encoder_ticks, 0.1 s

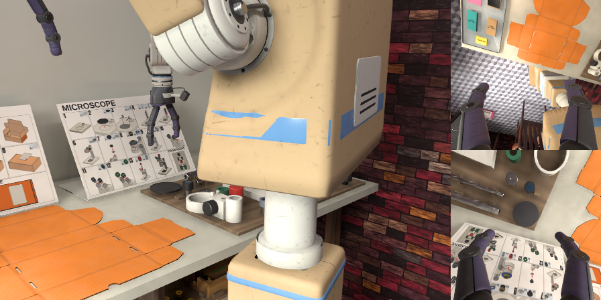R joints 107 17 -130 59 -67 31 44, 506 -292 177, -1 0 -100, 1 100 0, 107, tips 0 -63 148, 0 61 149. L joints 159 25 -135 98 -78 57 -126, 350 290 438, 0 0 -100, 0 -100 0, 126, tips 0 75 146, 0 -74 147. Torso joints 534. Base. Camera -256 747 452, 46 -86 -24, -88 -47 1
3262,2239,570,2718,1289,2401,2547,107,0,-63,148,0,61,149,3857,2328,508,3166,1163,2692,619,126,0,75,146,0,-74,147,534,0,0,2048

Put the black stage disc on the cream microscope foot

3194,2244,577,2709,1338,2346,2554,112,0,-64,147,0,63,147,3857,2328,508,3166,1162,2692,619,126,0,75,146,0,-74,147,534,0,0,2048
